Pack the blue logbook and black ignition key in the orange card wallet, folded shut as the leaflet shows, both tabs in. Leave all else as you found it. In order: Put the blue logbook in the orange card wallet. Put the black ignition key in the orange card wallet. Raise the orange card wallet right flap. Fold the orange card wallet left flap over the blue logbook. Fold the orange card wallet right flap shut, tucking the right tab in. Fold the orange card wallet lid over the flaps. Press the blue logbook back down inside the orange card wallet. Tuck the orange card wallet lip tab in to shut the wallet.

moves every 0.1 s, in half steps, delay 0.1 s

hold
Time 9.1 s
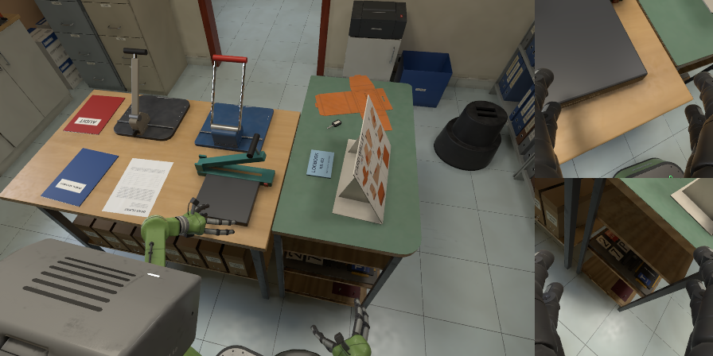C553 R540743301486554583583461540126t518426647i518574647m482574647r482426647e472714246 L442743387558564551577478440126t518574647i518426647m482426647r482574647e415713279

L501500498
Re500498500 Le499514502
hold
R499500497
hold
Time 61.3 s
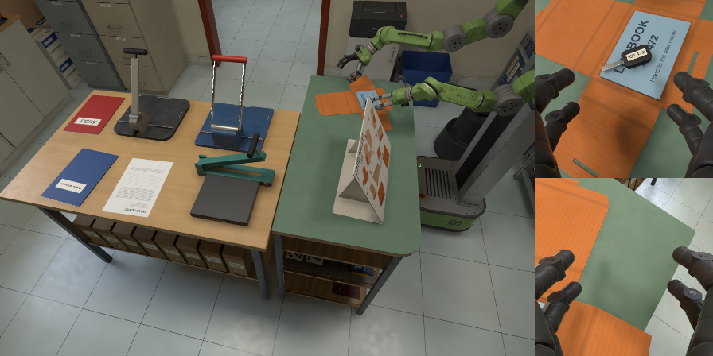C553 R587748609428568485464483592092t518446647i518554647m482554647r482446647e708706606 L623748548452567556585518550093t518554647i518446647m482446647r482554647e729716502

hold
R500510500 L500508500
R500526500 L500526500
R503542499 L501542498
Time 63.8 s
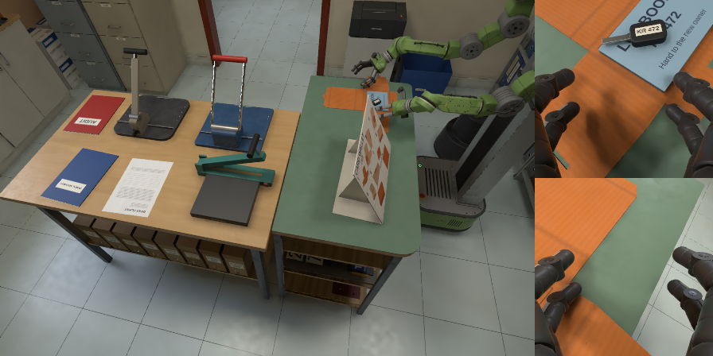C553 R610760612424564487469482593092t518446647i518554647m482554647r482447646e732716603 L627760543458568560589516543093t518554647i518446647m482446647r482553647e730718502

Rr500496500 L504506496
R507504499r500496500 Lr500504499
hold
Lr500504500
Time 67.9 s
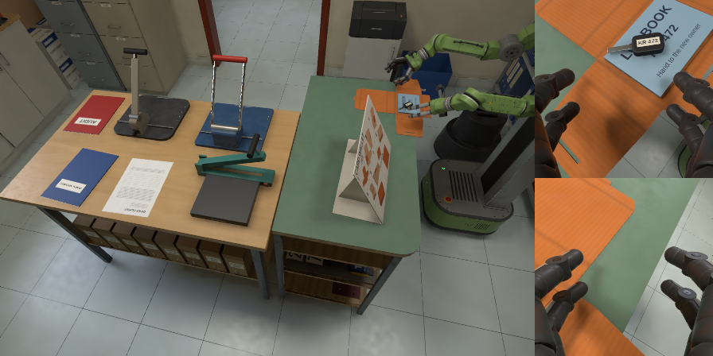C553 R650752604421561494472474592070t518457647i518543647m482544647r482456647e778716594 L664753536459569559589517543093t518554647i518446647m482446647r482554647e767716495

R568474516542516519500t500504500i500488500m500488500r500512500 L496476530502506501500
R575482511545514518500t500506500i500488500m500488500r500512500 L494472535501506503500
R579492504546512516500t500510500i500488500m500488500r500512500 L493472537503506504500
R579504495547508513500t500512500i500488500m500487500r500513500 L493470537504506502500
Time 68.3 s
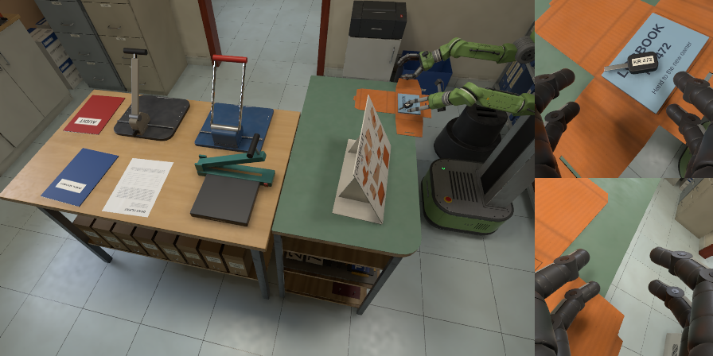C553 R665748608415549518486446583050t518463647i518529647m482530647r482470647e797717591 L663748542460568561590518539093t518554647i518446647m482446647r482554647e763716496

R579512486550504512500t500512500i500495500m500494500r500506500 L493470537502506501500
R576518482548502511500t500513500i500495500m500494500r500506500 L493468537502506501500
R577520481549500509500t500506498i500490497m500490497r500510497 L494468539504506502500
R575524480549496509500t500501500i500499500m500499500r500501500 L495470538504506502500
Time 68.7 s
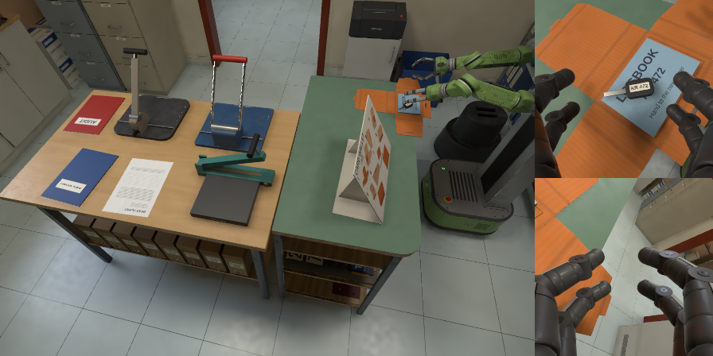C553 R679749606413535533493423563029t518477647i518521647m482521647r482479647e809718594 L661743549462567564592518536093t518554647i518446647m482446647r482554647e760715496

R572530478549494509500t500502499i500498499m500497499r500503499 L493470537502506501500
R558544478549492509500t500512497i500487495m500487495r500513495 L494472535502506501500
R541558476549488509500t500502501i500501501m500501501r500499501 L492472534503506504500
R525564477545486509500t500499501 L495476529501506503500
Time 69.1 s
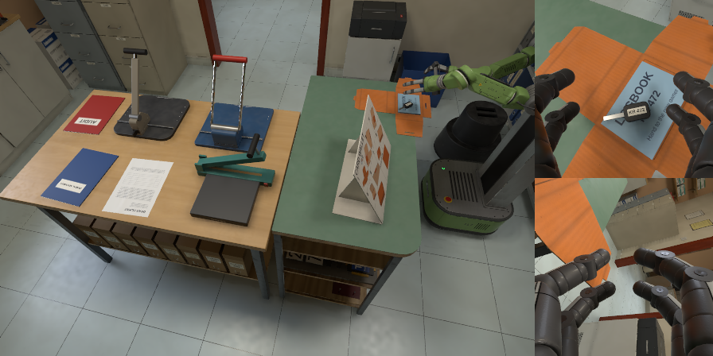C553 R694757601409515539496404528010t518486645i518511644m482511644r482489644e817720604 L659736558464566567593518532093t518554647i518446647m482446647r482554647e754713499

R513562479538486508500i500508503 L495480522502504501500
R506548483529490505500m500504501r500496501 L498486517
R504530488519492503500 L497488514502502501500
R503514495510496503500 L500488509
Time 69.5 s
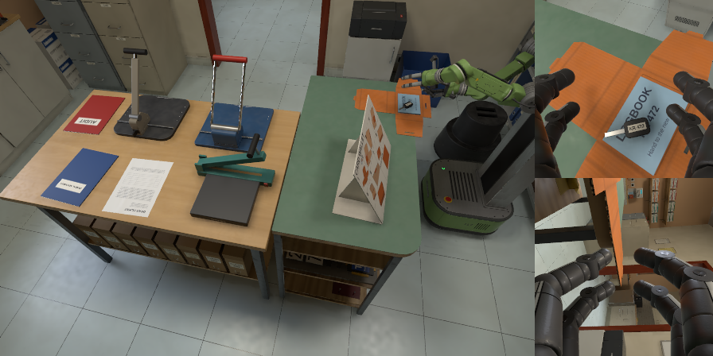C553 R696767598406502533499400505020t518482646i518518647m482518647r482482647e813723603 L658733562466565568594518530093t518554647i518446647m482446647r482554647e752712500

R503506499 L503494504500502500500
hold
hold
hold
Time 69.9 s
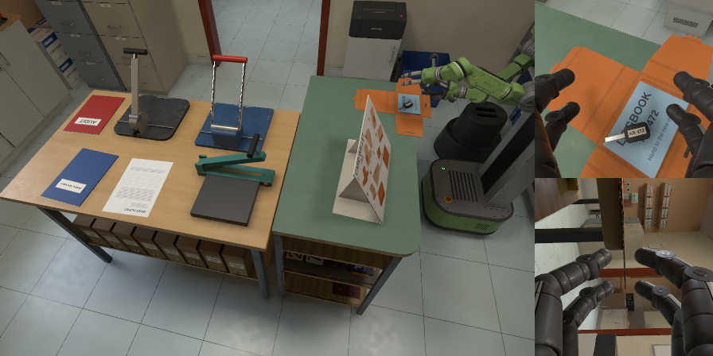C553 R696769597405500532500400500021t518482646i518518647m482518647r482481647e812724603 L658732564466565568594518529093t518554647i518446647m482446647r482554647e751711500

hold
hold
L503498499
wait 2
R489498504
R477498506501498498500
R466498510
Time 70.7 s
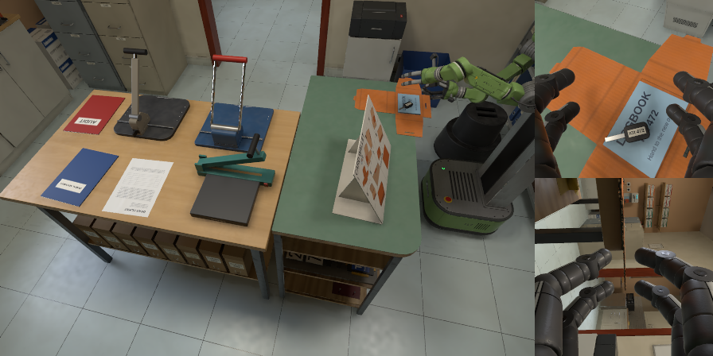C553 R694769597405500532500400500021t518482646i518518647m482518647r482481647e812724602 L658731564466565569594518529093t518554647i518446647m482446647r482554647e751711500

R463498511
R468498511
R476500508
R488500505
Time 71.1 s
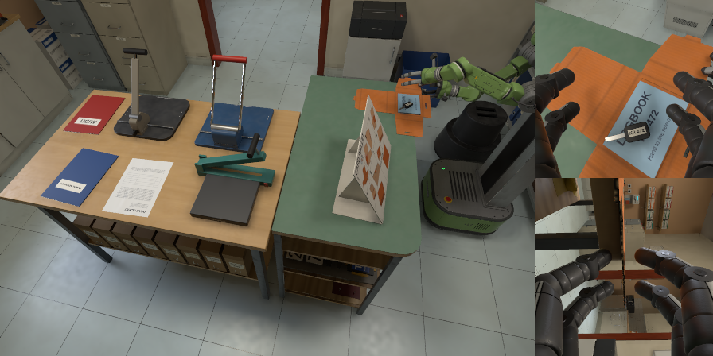C553 R687769600405500531500400500021t518482646i518518647m482518647r482481647e808726597 L658732564466565569594518529093t518554647i518446647m482446647r482554647e751711500

R497498501 L503498499
hold
hold
Rt500502500i500497500m500496500r500504500
Rt500504500i500495500m500494500r500506500
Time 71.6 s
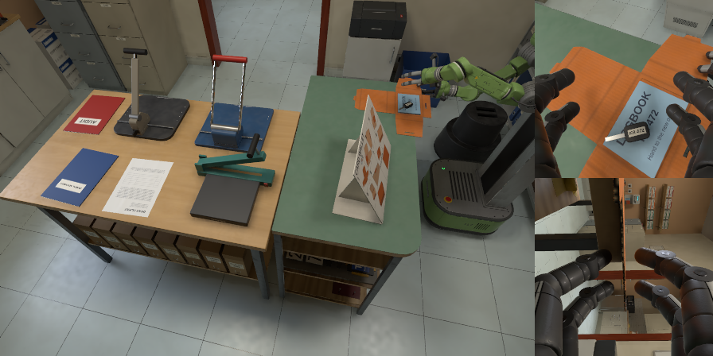C553 R686769600405501531499400500021t518482646i518518647m482518647r482482647e807726597 L658731564466565569594518529093t518554647i518446647m482446647r482554647e751711500

Rt500504500i500495500
Rt500504500i500495500m500494500r500506500
Rt500504500i500495500m500494500r500506500
Rt500504501i500495500m500494500r500506500
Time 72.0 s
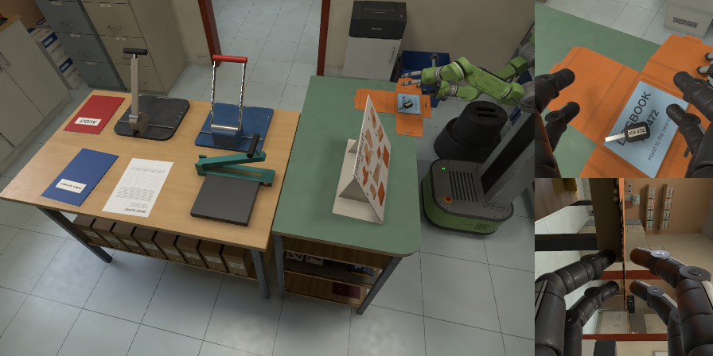C553 R686769600405501531499400500010t518486646i518513647m482512647r482488647e807726597 L658732564466565569594518529093t518554647i518446647m482446647r482554647e751711500

Rt500504501i500495500m500494500r500506500
Rt500505500i500495500m500495500r500505500
Rt500506499i500495499m500499499r500502499
Rt500504498i500494497m500492496r500508496
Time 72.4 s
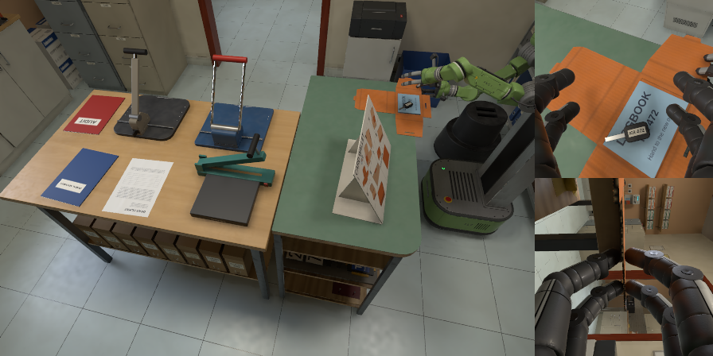C553 R686769600405501531499400500000t518492647i518508647m482508648r482492648e807726597 L658731564466565569594518529093t518554647i518446647m482446647r482554647e751711500

Rt500515492i500478487m500475486r500524486
Rt500525484i500464474m500462473r500538473
Rt500528481i500460469m500458467r500542467
R503498499502500501500
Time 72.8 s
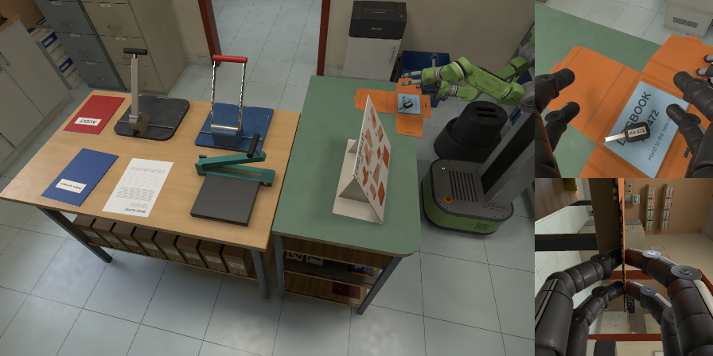C553 R686769600405501531499400500000t518494645i518506646m482506646r482494646e807726597 L658732564466565569594518529093t518554647i518446647m482446647r482554647e751711500

R503498499507500499500 L502498505
R500496500513498497500r500541468 L501496512
R497492501521496495500 L502496514500498500500
R497490501530496493500 L504496515
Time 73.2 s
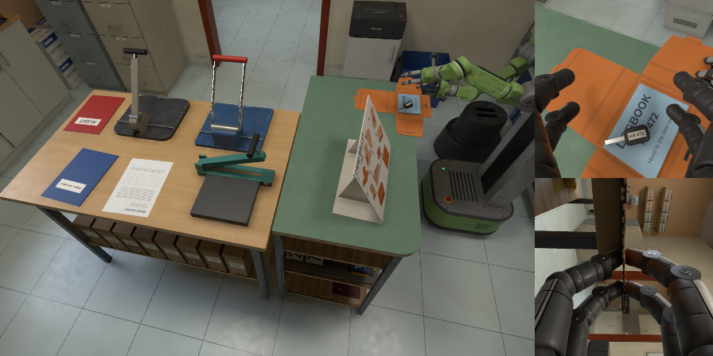C553 R686768600405500530498400491000t518495645i518506645m482506646r482495646e808726596 L658731566466565568594518529093t518554647i518446647m482446647r482554647e750711501

R497490501535496493500 L503496517502498501500
R497490501535496493500 L501496516
R496490500535496493500 L501496521
R496490500538496492500 L503494526500498500500
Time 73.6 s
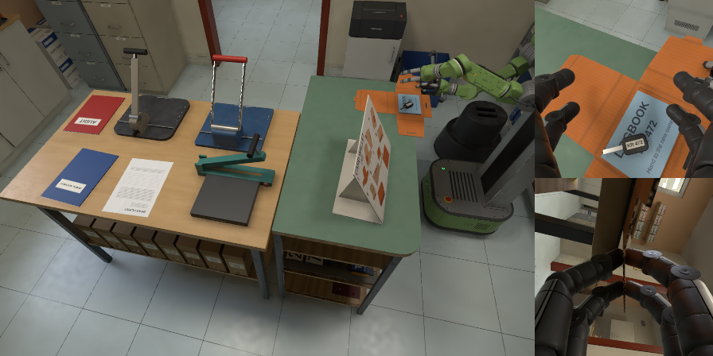C553 R684766600404498527493406467000t518495645i518506646m482505646r482494646e808725596 L658731570465564568594518530093t518554647i518446647m482446647r482554647e750711502

R496490498538498492500 L501496530500496500500
R499490497537498494500 L502496532
R500490496537498494500 L502496532499498502500
R501492494537500494500 L503494533
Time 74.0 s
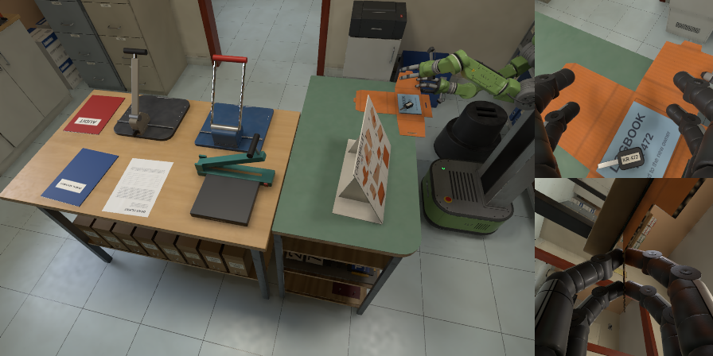C553 R684764600403496524489419443000t518495645i518506646m482505646r482494646e808725595 L658730576464564567593519532093t518554647i518446647m482446647r482554647e748711504

R500492491537500494500 L504496531500498500500
R500492491535500493500 L504496531
R500492491536500491500 L506498532502498501500
R500492491538500492500 L507500530
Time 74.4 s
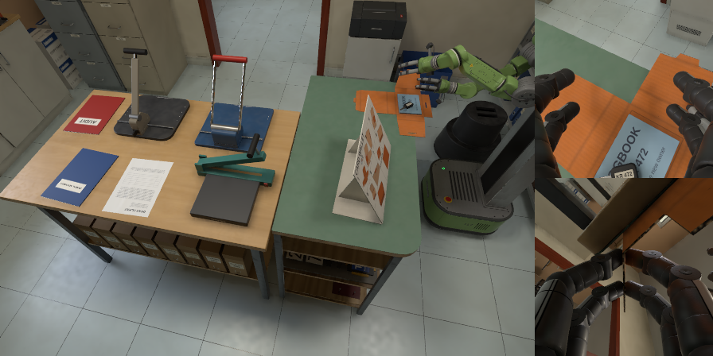C553 R683763598403495523485437424000t518495645i518506646m482505646r482494646e808725596 L658730583463564567592519533093t518554647i518446647m482446647r482554647e747710506

R500494491537500494500 L509502531
R500494491537500494500 L509500531
R500496491537500494500 L507500530
R500496491537500494500 L506500528
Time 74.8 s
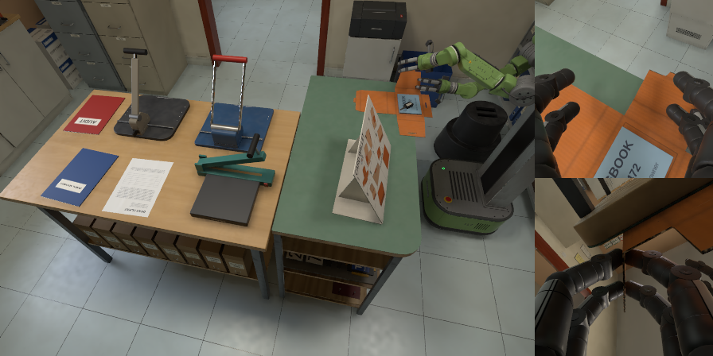C553 R683762597403493522483457411000t518495645i518506646m482505646r482494646e808725596 L659730589462564567592519534093t518554647i518446647m482446647r482554647e747710508

R501496489535500493500 L507502521
R499496488535500493500 L507500517
R499496488535500493500 L506500514
R500496491535500493500 L504500513
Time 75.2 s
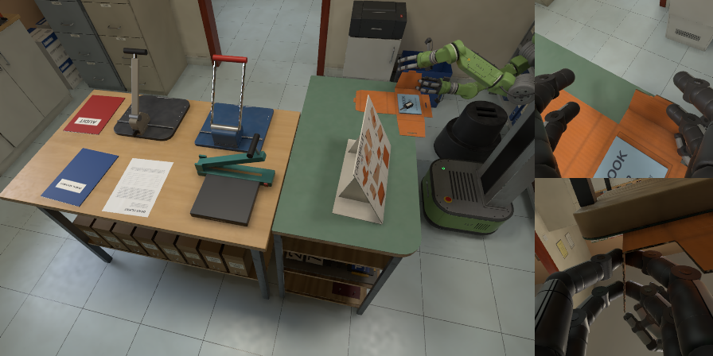C553 R683761594402493520481485403000t518495645i518506645m482505646r482494646e807724596 L661731594463564567592519534093t518554647i518446647m482446647r482554647e746710510

R500498491528500494500 L504500513
R501500494518500496500 L505500512
L505500507
R501500498503500499500
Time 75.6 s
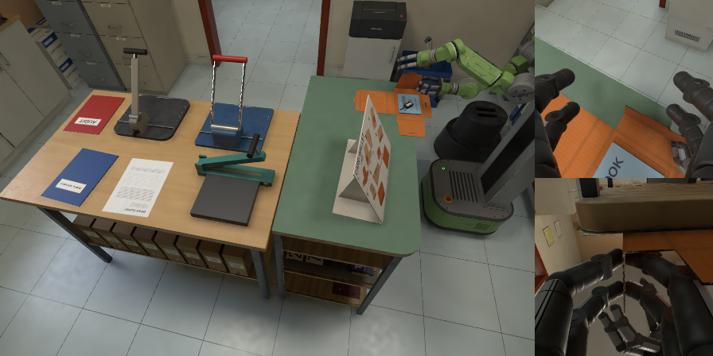C553 R682761593402493519481500402000t518495645i518506646m482505646r482494646e807724596 L661731597463564567592519534093t518554647i518446647m482446647r482554647e745710511

hold
L501498498
L501500498
L501510498
L501522498
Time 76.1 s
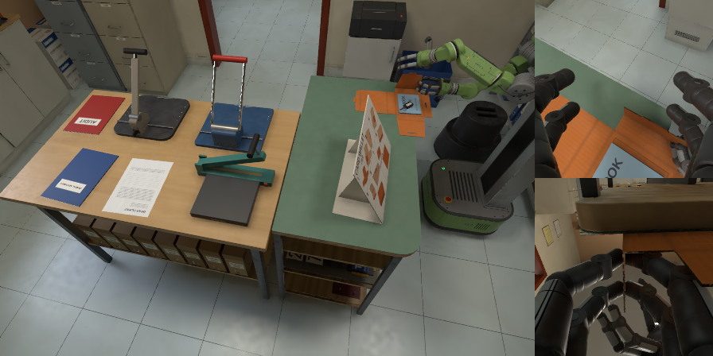C553 R682761593402493519481500402000t518495645i518506645m482505646r482494646e807724596 L661731597462564567592519534093t518554647i518446647m482446647r482554647e745710511

L501526494
L501522489
L499512484
L499504479
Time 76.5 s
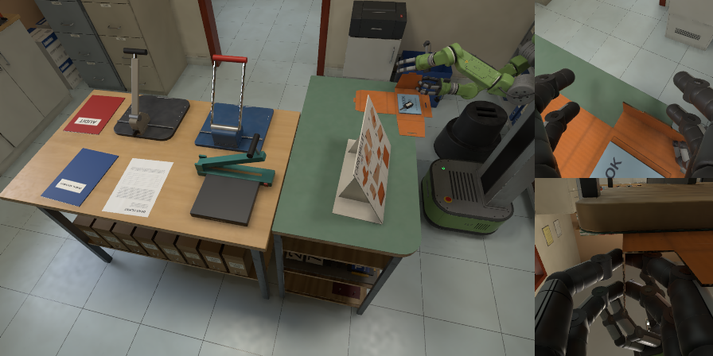C553 R682761593402493519481500402000t518495645i518506645m482505646r482494646e807724596 L661736596463564567592519534093t518554647i518446647m482446647r482554647e746711510

L498500477
L498500477
R502498501 L497502479
L499506479
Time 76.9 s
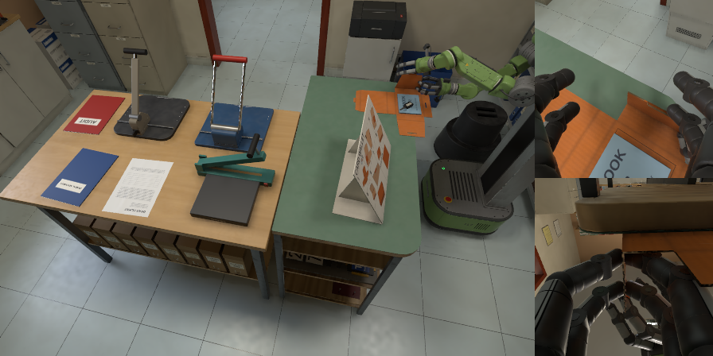C553 R682761593402493519481501402000t518495645i518506645m482506646r482495646e807724596 L660737591462564567592519534093t518554647i518446647m482446647r482555647e747712508

L500512482
L500518487
L500520496
L501516503
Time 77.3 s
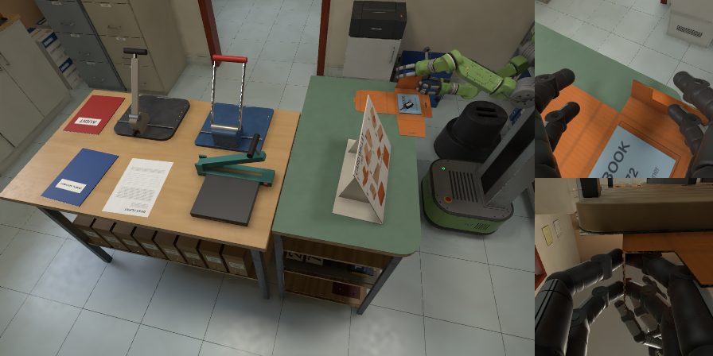C553 R682761593402493519481500402000t518495645i518506646m482506646r482495646e807724596 L659739588463564567592518534093t518554647i518446647m482446647r482554647e748712507

L504514506
L505510507
L505506507
L504502506
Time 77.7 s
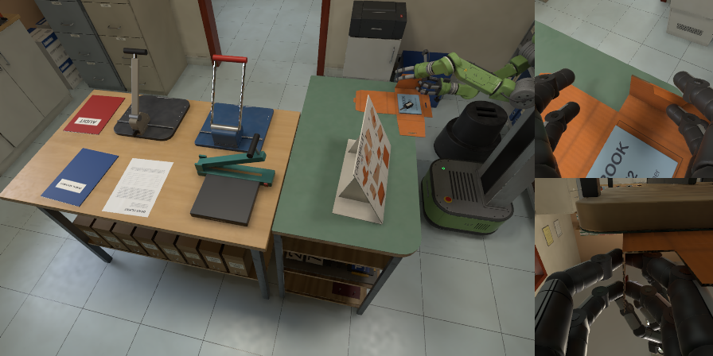C553 R682761593402493519481500402000t518495645i518506646m482505646r482494646e807724596 L660742590463564567592519533093t518554647i518446647m482446647r482553647e748713507

hold
L501498498
L497496483
L494490463
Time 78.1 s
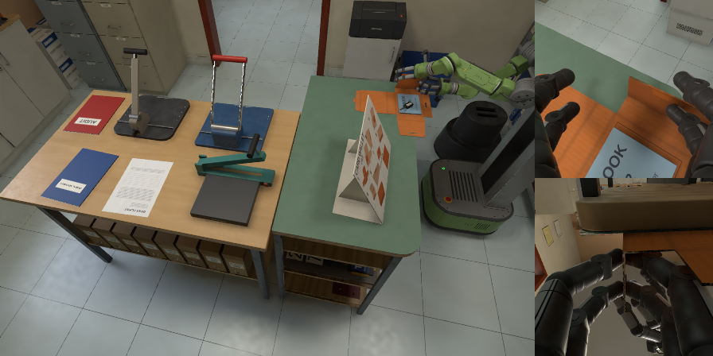C553 R682761593402493519481500402000t518495645i518506646m482506646r482495646e807724596 L660743590463564567592519533093t518554647i518446647m482446647r482553647e748713507

L491478437
L488468418
L484462407
L483460409
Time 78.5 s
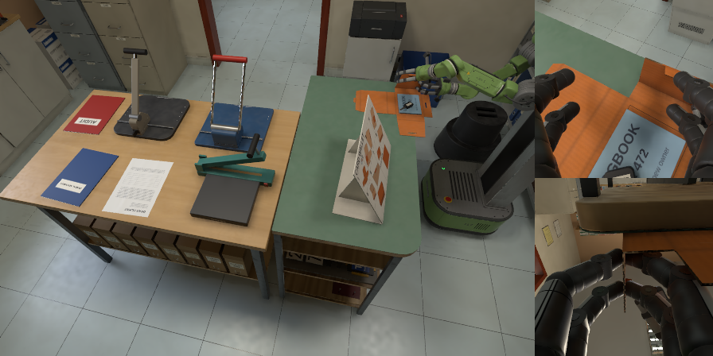C553 R682761593402493519481500402000t518495645i518506645m482506646r482495646e807724596 L657738576462564567592519534093t518554647i518446647m482446647r482554647e750712502

L486466426
L493476447
L497486471
hold
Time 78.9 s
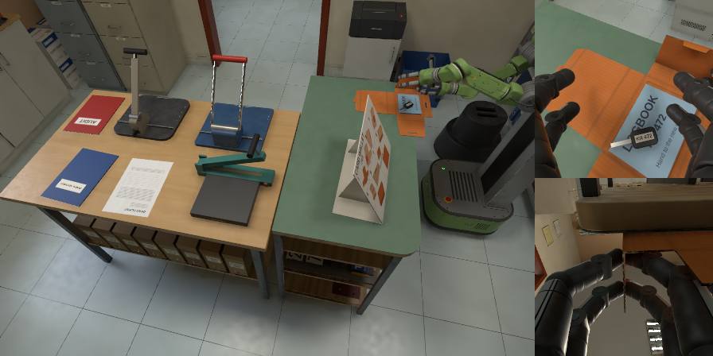C553 R682761593402493519481500402000t518495645i518506645m482506646r482495646e807724596 L655732562462564567592519534093t518554647i518446647m482446647r482554647e750711500

hold
hold
L507500495497494505500t500497500i500503500m500503500r500498500
L514504485496490512500t500492500i500508500m500508500r500492500
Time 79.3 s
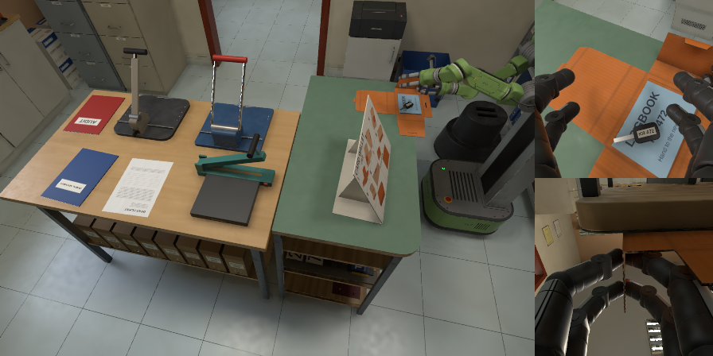C553 R682761593402493519481500402000t518495645i518506645m482506646r482495646e807724596 L655732561461564566592520535092t518554647i518446647m482446647r482554647e751711500

Re500498500 L528508471494482521500t500488500i500512500m500512500r500488500e572526482
L539512459489476530500i500512500m500512500r500488500
L548518448485470539500t500494500i500512500m500512500r500488500
L553522439480470544500t500497500i500512500m500512500r500488500
